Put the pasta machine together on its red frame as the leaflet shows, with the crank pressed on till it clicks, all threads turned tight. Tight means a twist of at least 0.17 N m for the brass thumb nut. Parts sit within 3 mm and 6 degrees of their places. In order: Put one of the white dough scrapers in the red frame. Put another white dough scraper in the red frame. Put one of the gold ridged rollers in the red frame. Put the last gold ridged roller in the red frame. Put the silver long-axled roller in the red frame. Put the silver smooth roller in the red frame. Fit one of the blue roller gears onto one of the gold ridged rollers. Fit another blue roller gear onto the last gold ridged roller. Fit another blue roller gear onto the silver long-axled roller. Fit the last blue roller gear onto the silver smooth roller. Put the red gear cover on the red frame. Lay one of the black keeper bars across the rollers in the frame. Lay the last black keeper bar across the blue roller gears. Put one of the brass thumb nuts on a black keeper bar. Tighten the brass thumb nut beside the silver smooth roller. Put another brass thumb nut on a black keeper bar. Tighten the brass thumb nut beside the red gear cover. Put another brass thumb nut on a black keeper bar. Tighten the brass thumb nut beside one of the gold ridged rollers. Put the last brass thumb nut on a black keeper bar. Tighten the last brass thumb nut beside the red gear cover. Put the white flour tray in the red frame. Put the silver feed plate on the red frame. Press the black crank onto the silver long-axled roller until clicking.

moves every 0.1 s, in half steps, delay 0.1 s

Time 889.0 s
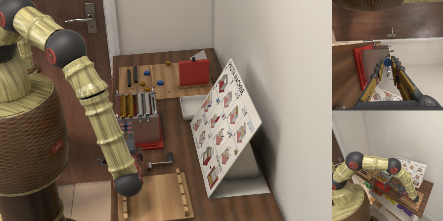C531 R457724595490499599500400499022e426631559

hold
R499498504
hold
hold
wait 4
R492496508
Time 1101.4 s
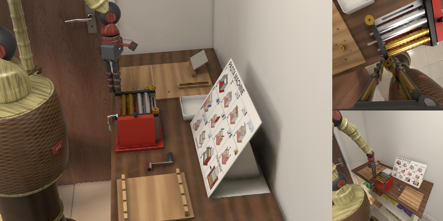C531 R445712651499600499467499406022e383560633

R498496498498616498500
R496496499498616500500
R496496499500618498500
R496496499500618498500
R496496499500616498500
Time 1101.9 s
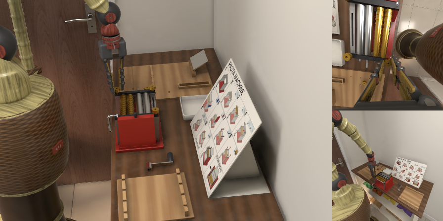C531 R445712651499600499402499482022e383560633

R496496499500616500500
R496496499500618500500
R496496499500618498500
R496496499500616498500
R496496501500616498500
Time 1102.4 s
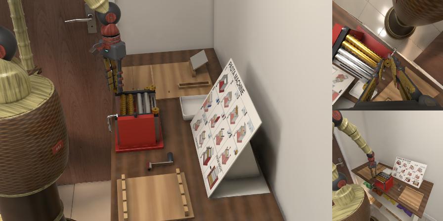C531 R445713650499600499435500576022e383560633

R496496501500616500500
R496496501500618498500
R496496501500618498500
R498496502500616498500
R498496502500616500500
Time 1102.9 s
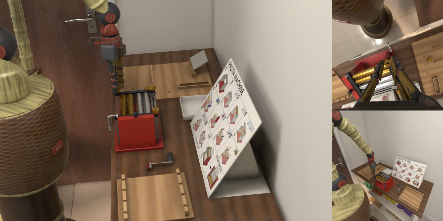C531 R445713650500600499533501595022e383560633

R498496502500618498500
R498496502500618498500
R498496502500616498500
R498496502500616498500
R498496500500618498500
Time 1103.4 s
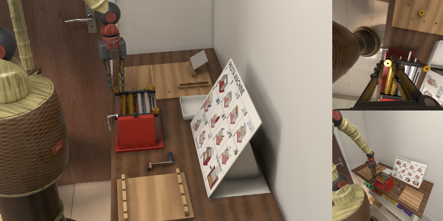C531 R444713650499600498598501520022e383560633

R498496500500618498500
R498496500500616498500
R498496500500616498500
R498496500498610498500
R498496500498570498500
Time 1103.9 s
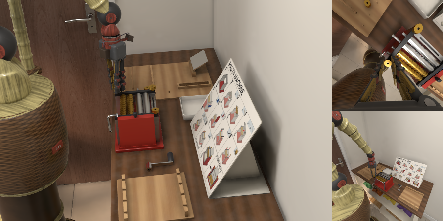C531 R445713651498600499566501425022e384560633

R498496500498528498500
hold
hold
R498494500500500500510
hold
hold
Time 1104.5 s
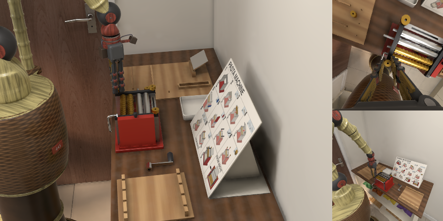C531 R445713651499600499548500413022e383560633

R498494500500498498500
hold
R497498497
R497498497500494500500
R496498499500454500500
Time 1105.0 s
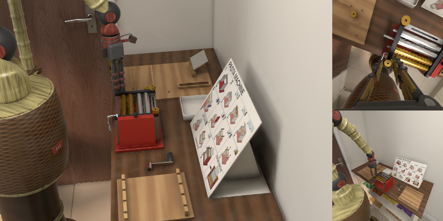C531 R445712651499600499549499413032e383560633

R496498499500412500500
R498496500500388502500
R498496498500384502500
R498496500500382500500
R496498499502382500500
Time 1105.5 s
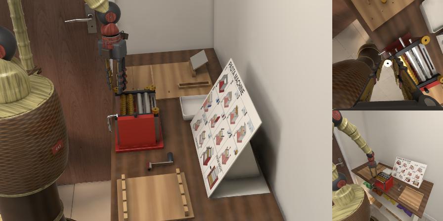C531 R445712651499600498595500467032e383560633

R496498499500384502500
R498498498500384502500e504504501
R498496500500384502500
R496496499502384502500
R496496499502382500500
